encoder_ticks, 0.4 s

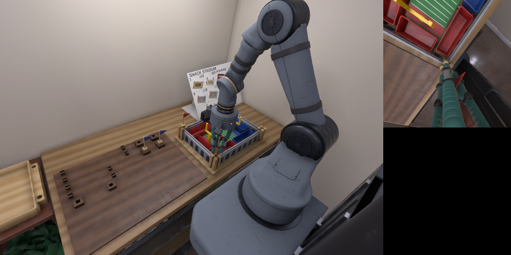R joints 81 -82 29 132 -5 23 8, 360 -148 141, -2 1 -100, -25 -97 0, 25. Torso joints 913. Base. Camera -5 326 719, 59 -51 -63, -61 -79 6
2965,1119,2377,3548,1992,2315,2144,25,913,0,0,2048

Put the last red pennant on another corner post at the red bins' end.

2972,1113,2390,3554,2008,2290,2134,17,913,0,0,2048
